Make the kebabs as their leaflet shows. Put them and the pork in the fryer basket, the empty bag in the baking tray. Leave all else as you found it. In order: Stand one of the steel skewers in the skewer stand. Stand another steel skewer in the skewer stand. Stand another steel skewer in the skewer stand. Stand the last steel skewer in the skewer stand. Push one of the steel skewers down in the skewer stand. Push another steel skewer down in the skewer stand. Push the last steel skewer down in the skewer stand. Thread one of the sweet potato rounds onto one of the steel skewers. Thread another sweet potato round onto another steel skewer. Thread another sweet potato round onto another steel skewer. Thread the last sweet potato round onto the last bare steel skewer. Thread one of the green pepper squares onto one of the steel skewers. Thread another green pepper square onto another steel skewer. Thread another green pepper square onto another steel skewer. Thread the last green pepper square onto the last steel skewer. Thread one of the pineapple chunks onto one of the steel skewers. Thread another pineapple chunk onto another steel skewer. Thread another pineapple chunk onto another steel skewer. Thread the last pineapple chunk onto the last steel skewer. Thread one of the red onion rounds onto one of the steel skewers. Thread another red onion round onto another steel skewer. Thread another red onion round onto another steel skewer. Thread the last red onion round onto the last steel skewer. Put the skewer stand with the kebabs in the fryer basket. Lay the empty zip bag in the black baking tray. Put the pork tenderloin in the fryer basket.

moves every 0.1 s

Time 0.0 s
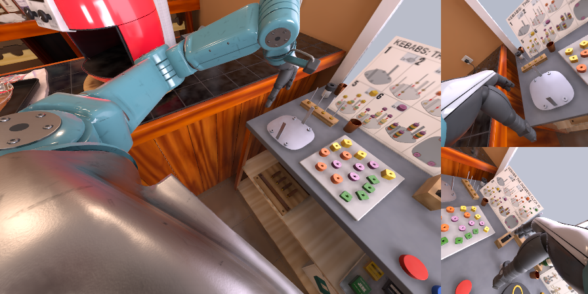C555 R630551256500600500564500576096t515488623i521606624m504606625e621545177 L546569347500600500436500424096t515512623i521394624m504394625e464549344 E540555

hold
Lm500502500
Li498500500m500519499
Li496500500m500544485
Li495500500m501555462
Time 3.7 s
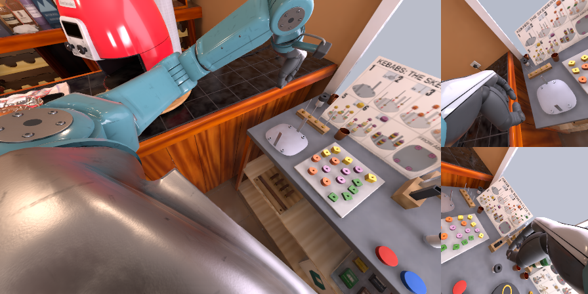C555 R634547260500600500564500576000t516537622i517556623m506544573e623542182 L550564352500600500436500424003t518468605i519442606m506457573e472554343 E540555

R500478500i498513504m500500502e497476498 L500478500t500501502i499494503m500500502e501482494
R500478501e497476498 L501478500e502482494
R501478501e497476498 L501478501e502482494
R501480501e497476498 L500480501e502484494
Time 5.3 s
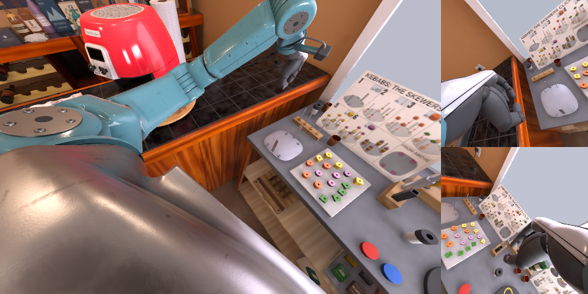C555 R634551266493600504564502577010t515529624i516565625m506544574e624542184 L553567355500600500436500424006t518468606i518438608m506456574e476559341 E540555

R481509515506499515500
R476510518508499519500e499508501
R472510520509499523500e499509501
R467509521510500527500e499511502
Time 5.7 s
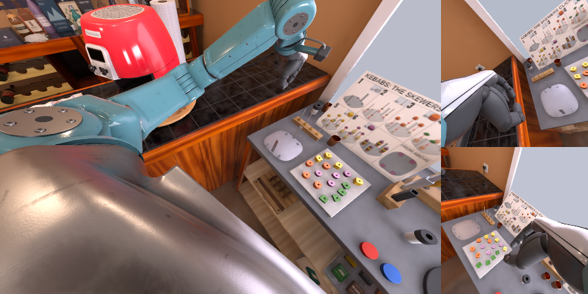C555 R622555275464592514560512579010t515529624i516565625m506544574e623545185 L553567355500600500436500424006t518468606i518438608m506456574e476559341 E540555

R464506522510501532500e498516502
R463500523510503537500e498516503
R464495522510505542500e497518502 L500500500
R467489521508507547500e496520501
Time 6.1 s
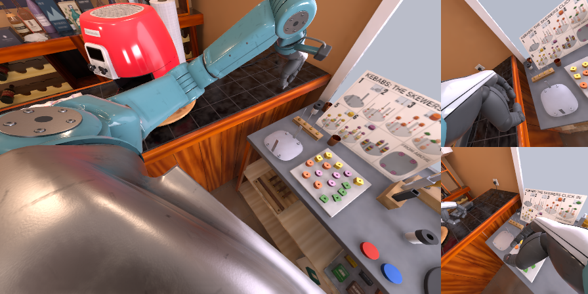C555 R604553285422555529552533579010t515529624i516565625m506544574e622552186 L553567355500600500436500424006t518468606i518438608m506456574e476558341 E540555

R474483520507509552500e494522501
R484478519505511556500e493523500
R496476518502512560500e492524499
R510476517499513565500e492523497
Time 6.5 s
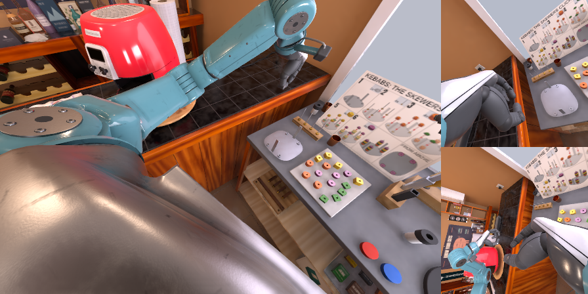C555 R599541293413479544523563575010t515529624i516565625m506544574e620561187 L553567355500600500436500424006t518468606i518438608m506456574e476559341 E540555

R523480516495514569500e491522495
R534487516491514572500e493516494
R540496515487513574500e495508492
R541510514483511576500e497503491
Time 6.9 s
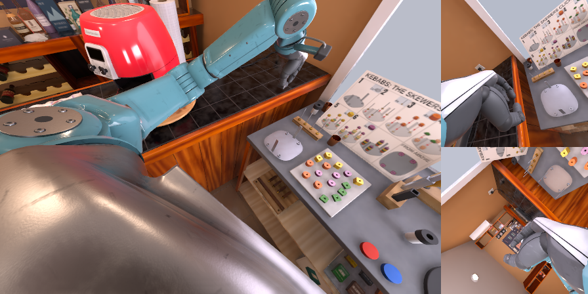C555 R616534301482426565462566565010t515529624i516565625m506544574e617568185 L553567355500600500436500424006t518468606i518438608m506456574e476559341 E540555

R538525512482510576500e499499491
R534542509481510576500
R531557504480511577500
R525567497479514576500
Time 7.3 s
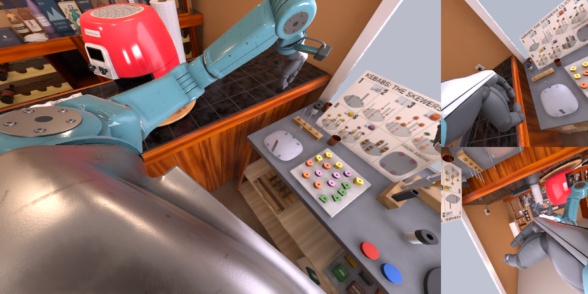C555 R633556304558474577423513562010t515529624i516565625m506544574e617567181 L553567355500600500436500424006t518468606i518438608m506456574e476559341 E540555

R518566489480518570500
R513554483481521558500
R510539480481520543500e503491497
R509527478480516529500e502494499
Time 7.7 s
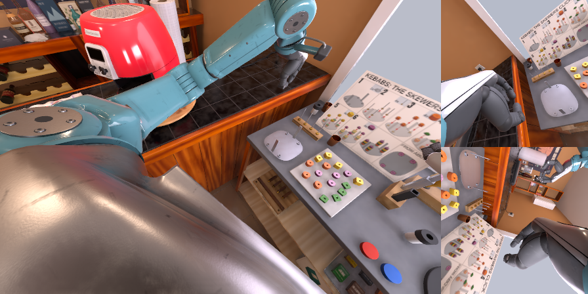C555 R639580296570546554448481583010t515529624i516565625m506544574e617564179 L553567355500600500436500424006t518468606i518438608m506456574e476559341 E540555

R507526474476511519500e502496500
R504532468471505514500e501498500
R499537462468499511500e500500500
R492538458467493511500e499502500
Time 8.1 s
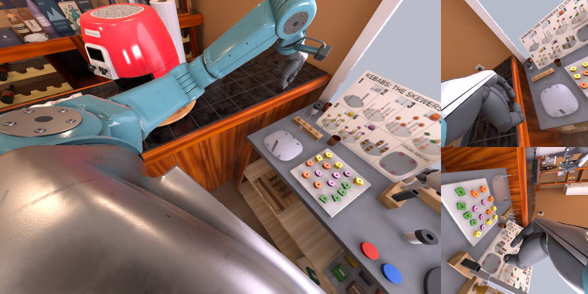C555 R640595281561576525454508588010t515529624i516565625m506544574e618563178 L553567355500600500436500424006t518468606i518438608m506456574e476559341 E540555

R485535457468487512500e499503501
R480527458472482513500e499503501
R476519460476479514500e499503501
R474512463480477515500e499502501
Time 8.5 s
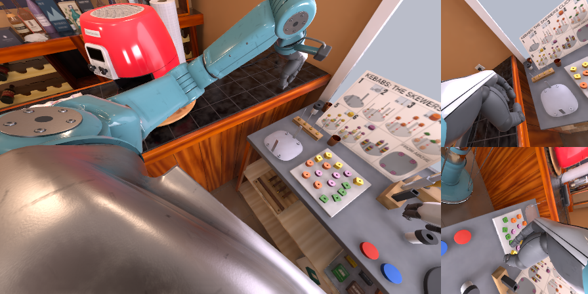C555 R630606262541591506429528565010t515529624i516565625m506544574e617564178 L553567355500600500436500424006t518468606i518438608m506456574e476559341 E540555

R475506466484477516500e499503501
R477501469488477516500e499503501
R479497473491478515500e500502501
R482495477494480514500e500502502
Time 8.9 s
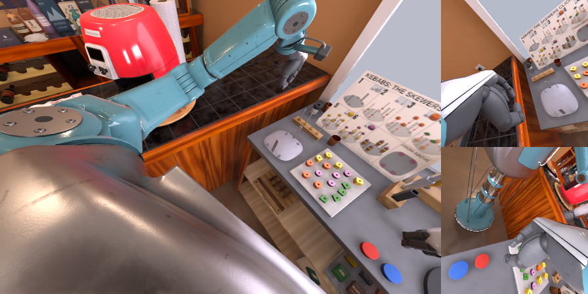C555 R619606249519598501407517533010t515529624i516565625m506544574e617565177 L553567355500600500436500424006t518468606i518438608m506456574e476558341 E540555

R485494480496482512500e500501502
R487493483497484511500e499502501
R490493487498488509500
R493495490499491507500
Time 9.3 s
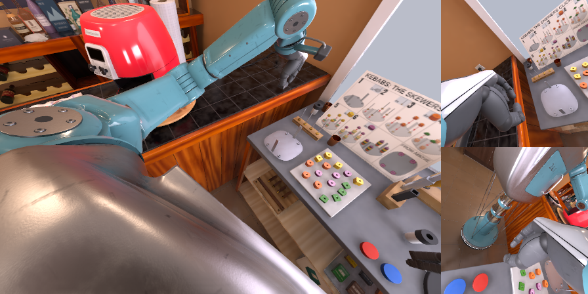C555 R613603242504600500401504512010t515529624i516565625m506544574e617566177 L553567355500600500436500424006t518468606i518438608m506456574e476559341 E540555

R496497493500493505500
R498498496500496503500
hold
hold
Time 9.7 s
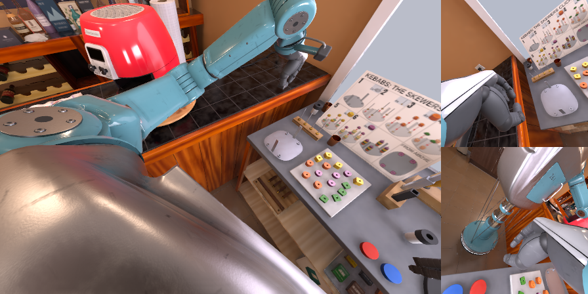C555 R612602241500600500400500507010t515529624i516565625m506544574e617566177 L553567355500600500436500424006t518468606i518438608m506456574e476559341 E540555

L488507502
L475514504499500501500
L463521506
L456525507498500501500
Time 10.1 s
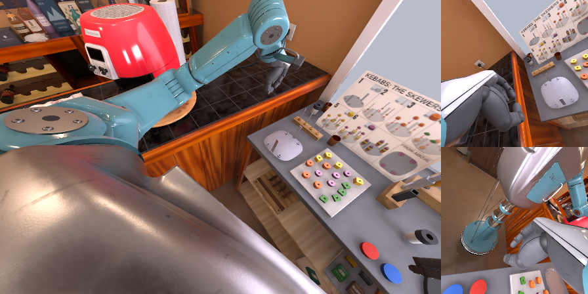C555 R612602241500600500400500507010t515529624i516565625m506544574e617566177 L541573357499600499435499424006t518468606i518438608m506456574e467563341 E540555

L453528507498500502500
L453527506498500502500
L453527506498500502500
L453527507498500502500
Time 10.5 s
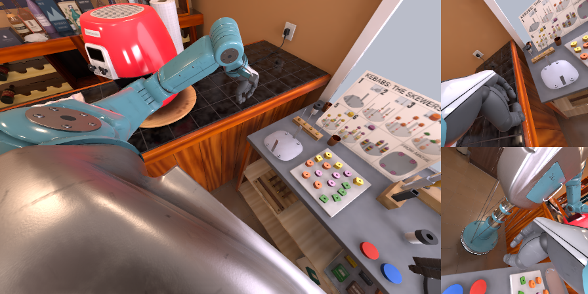C555 R612602241500600500400500507010t515529624i516565625m506544574e617566177 L521585360497600497435495424006t518468606i518438608m506456574e444568339 E540555

L453527507498500501500
L453527507498500501500
L453527507498500502500
L455527507498500502500
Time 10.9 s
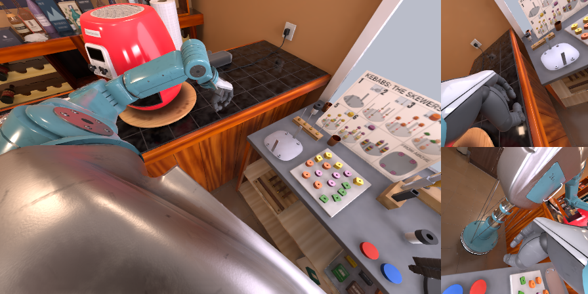C555 R612602241500600500400500507010t515529624i516565625m506544574e617566177 L501597363495600494436492424006t518468606i518438608m506456574e421564332 E540555

L463522505
L472516504499500501500
L485508502
L495503501
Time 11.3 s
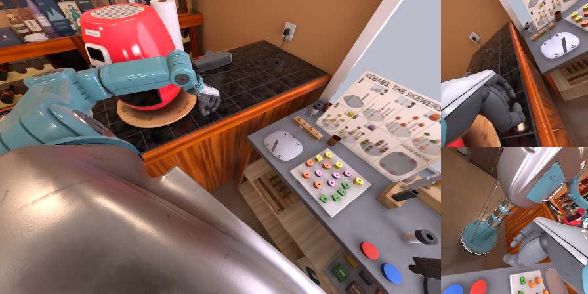C555 R612602241500600500400500507010t515529624i516565625m506544574e617566177 L491602364494600493435491424006t518468606i518438608m506456574e409553327 E540555

hold
hold
B503498496
B512492483
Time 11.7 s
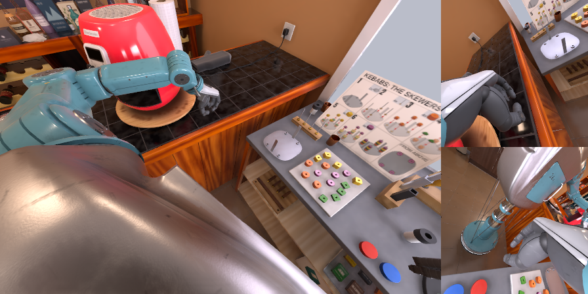C555 R613602241500600500400500507010t515529624i516565625m506544574e617566178 L491602364494600493436491424006t518468606i518438608m506456574e408553326 E540555

B525484466
B536477450
B543472440
B545470437
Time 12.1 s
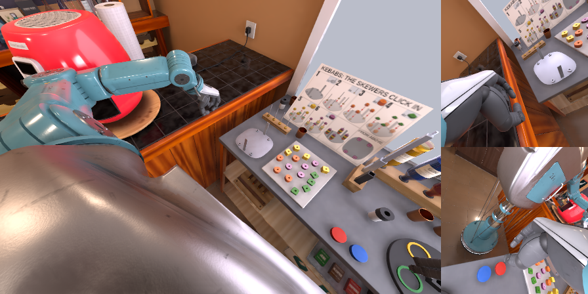C555 R612602241500600500400500507010t515529624i516565625m506544574e615565179 L491602364494600493436490424006t518468606i518438608m506456574e403553323 E540555

B542472440
B536476449
B527483462
B514491480
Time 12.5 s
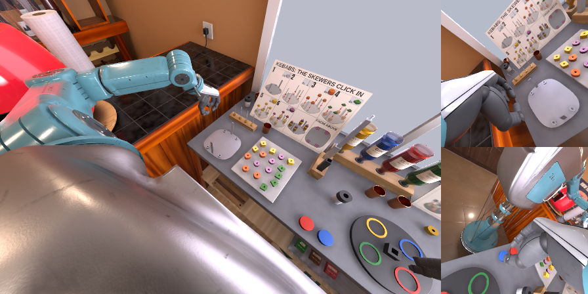C555 R612603241500600500400500507010t515529624i516565625m506544574e615565178 L491602364493599493436490424006t518468606i518438608m506456574e406553326 E540555

hold
hold
hold
hold
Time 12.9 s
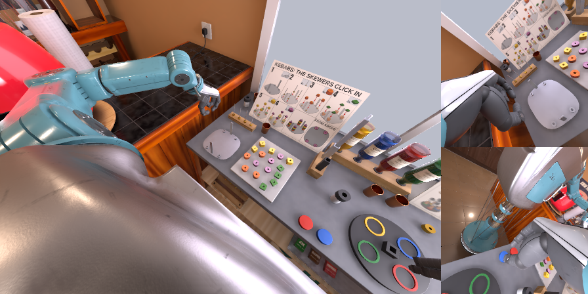C555 R612602241500600500400500507010t515529624i516565625m506544574e617566177 L491602364494600493436490424006t518468606i518438608m506456574e409553327 E540555

hold
hold
hold
hold
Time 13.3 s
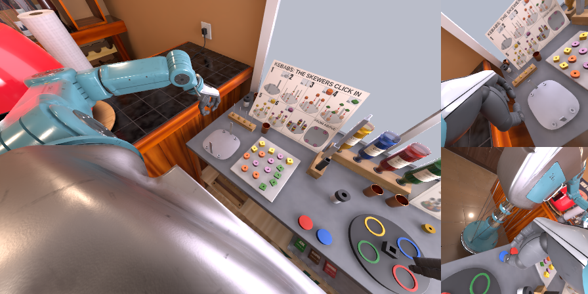C555 R612602241500600500400500507010t515529624i516565625m506544574e617566177 L491602364494600493436490424006t518468606i518438608m506456574e409553327 E540555

hold
hold
E498500
E481496
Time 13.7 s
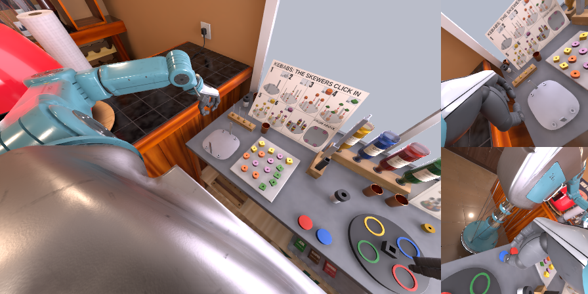C555 R612602242500600500400500506010t515529624i516565625m506544574e617566178 L490602364494600493436490424006t518468606i518438608m506456574e408553326 E540555

E452490
E421484
E402480
E402480
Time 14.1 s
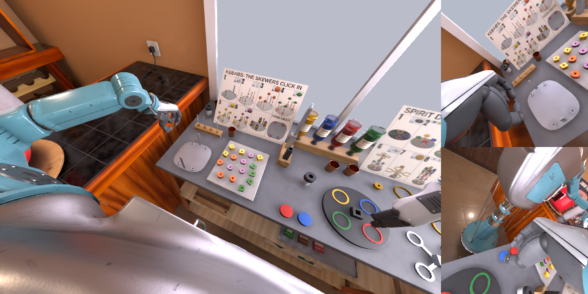C551 R603604276500600500404500474010t515529624i516565625m506544574e628567217 L448604352496600491464490407006t518468606i518438608m506456574e382555289 E521551

E423485
E454491
hold
hold
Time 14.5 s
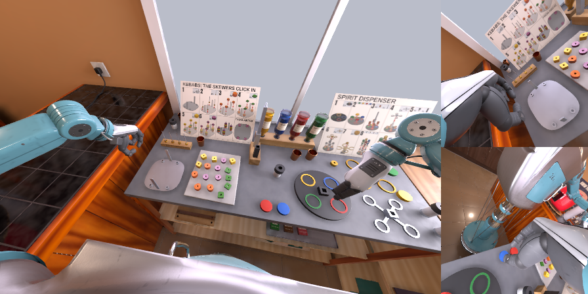C549 R591604296500600500411500454010t515529624i516565625m506544574e628568244 L424604337498600491485490402006t518468606i518438608m506456574e372555263 E509549

hold
hold
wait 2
L507505511501500500500
L515511524503500500500
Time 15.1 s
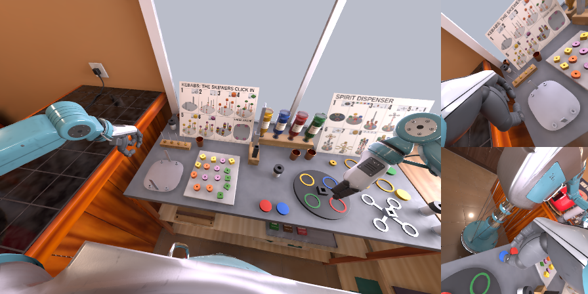C549 R591604296500600500411500454010t515529624i516565625m506544574e628568244 L424605339498600491485491402006t518468606i518438608m506456574e374558263 E509549

L522516535504500500500
L526518541505500501500
L529519543505500501500
L529520543505500501500
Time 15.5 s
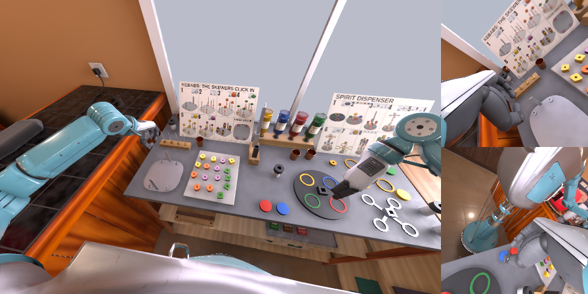C549 R591604296500600500411500454010t515529624i516565625m506544574e628568244 L434613355498600497485496401006t518468606i518438608m506456574e387575276 E509549

L528520544506500500500
L527520544506501500500
L528520544506501500500
L527519542506500501500
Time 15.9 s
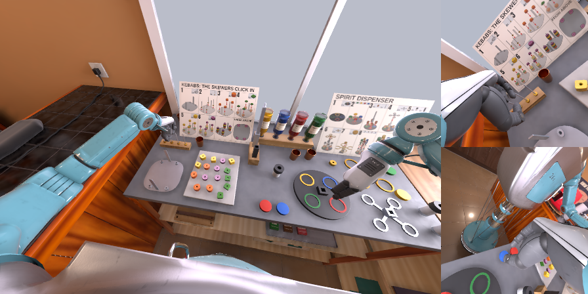C549 R591604296500600500411500454010t515529624i516565625m506544574e628568244 L446621374498600503484503401006t518468606i518438608m506456574e404583288 E509549

L522516535506500501500
L516512526505500500500
L508507514
L502502505
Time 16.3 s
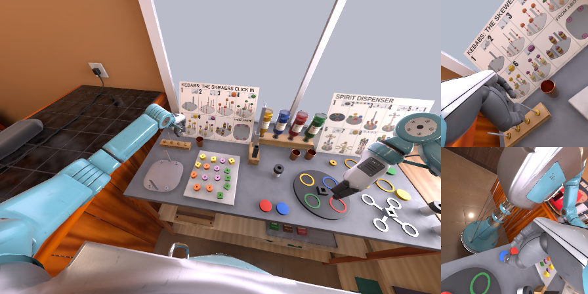C549 R591604296500600500411500454010t515529624i516565625m506544574e628568244 L454626385498600509484508402006t518468606i518438608m506456574e415584294 E509549

hold
hold
hold
hold
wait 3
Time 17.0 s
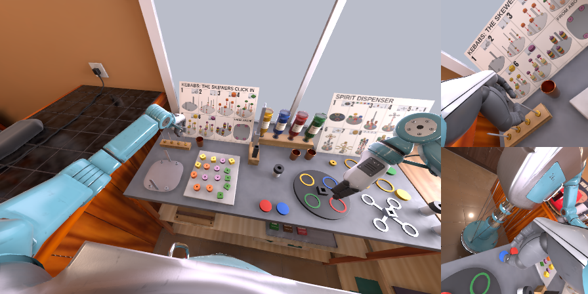C549 R591604296500600500411500454010t515529624i516565625m506544574e628568244 L454626385498600510484509402006t518468606i518438608m506456574e415584294 E509549

L500512501
L499523501
L499527501
L500524501
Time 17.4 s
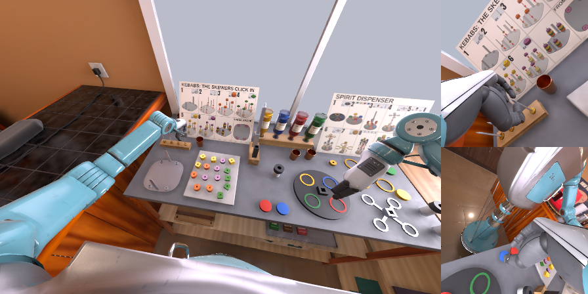C549 R591604296500600500411500454010t515529624i516565625m506544574e628568244 L453635386498600509484509402006t518468606i518438608m506456574e417586293 E509549

L500515500
hold
L500500500
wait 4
L500500500
hold
hold
Lt500495500i500505500
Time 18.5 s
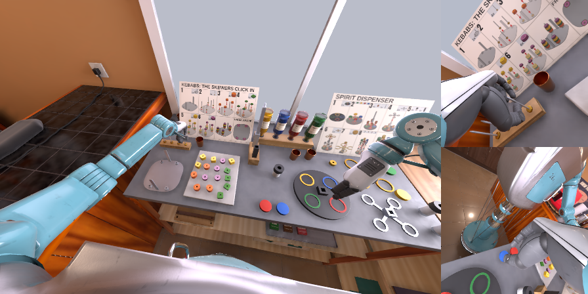C549 R591604296500600500411500454010t515529624i516565625m506544574e628568244 L453637386498600510484509402006t518468606i518438608m506456574e418587293 E509549

hold
Li501506500
Lt500498500i501506500
Li501506500
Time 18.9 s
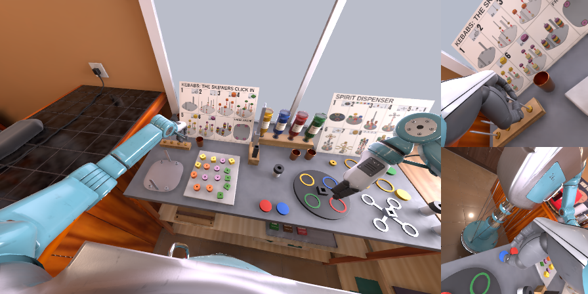C549 R591604296500600500411500454010t515529624i516565625m506544574e628568244 L453637386498600510484509402000t518463607i519445609m506456574e418587293 E509549

Lt500499500i500505499
Lt500502499i500501499
Lt501495497i501506496m500500498
Lt501489493i502511493m500500497
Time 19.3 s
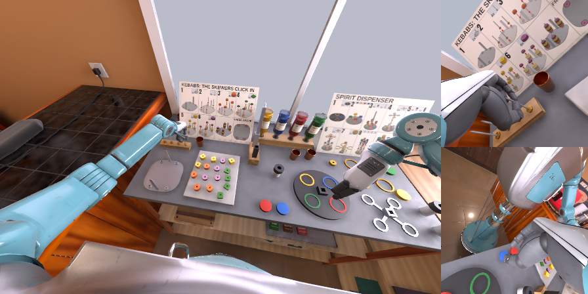C549 R591604296500600500411500454010t515529624i516565625m506544574e628568244 L453637386498600510484509402000t518463606i519448607m506456573e418587293 E509549

Lt502485491i503514490m500500497
L500495500t501487492i502512492m500500497
L500486500t501489494i501510494m500500497
L500480498t501490495i502509495m500500497
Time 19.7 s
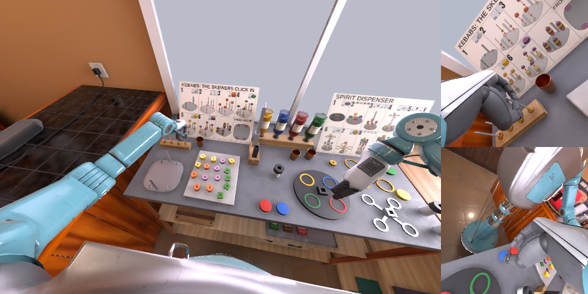C549 R591604296500600500411500454010t515529624i516565625m506544574e628568244 L453634386498599510484509402000t518463606i520449608m506456569e417586293 E509549

L499481495i501509494m500500497
L497488489m500500497
L496495481m500500497e482501489
L494499470m500500497
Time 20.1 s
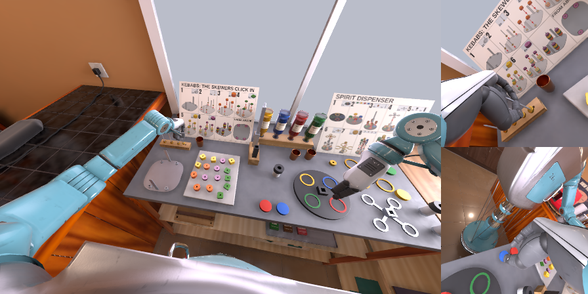C549 R591604296500600500411500454010t515529624i516565625m506544574e628568244 L452629380497599510484509402000t518463606i520449608m506456566e412586290 E509549

L492502459t501489494i501510493m500500497
L491502452t502487492i502512491m500499498
L491502450t502485491i502514490
L491502449t502483489i503516488m500499499
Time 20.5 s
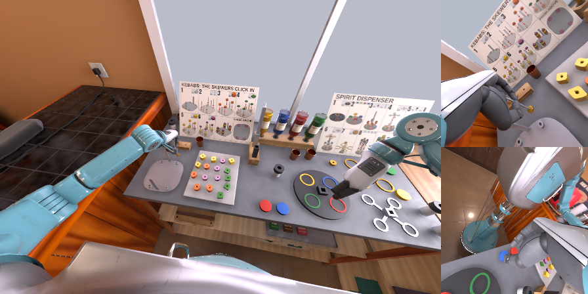C549 R591604296500600500411500454010t515529624i516565625m506544574e628568244 L449630360498599510484510402000t518463606i519449608m506455563e399588277 E509549

L491503449499499500500t503481487i504518486
L490503449t503479485i504519484
L490503450e473486469
L491503453
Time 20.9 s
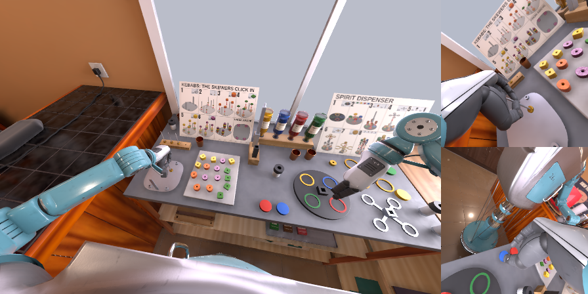C549 R591604296500600500411500454010t515529624i516565625m506544574e628568244 L445631338497599510485509402000t518462606i519448608m506455563e387585263 E509549

L493504457
L494506464
L495509472
L496508482t503481487i504518486
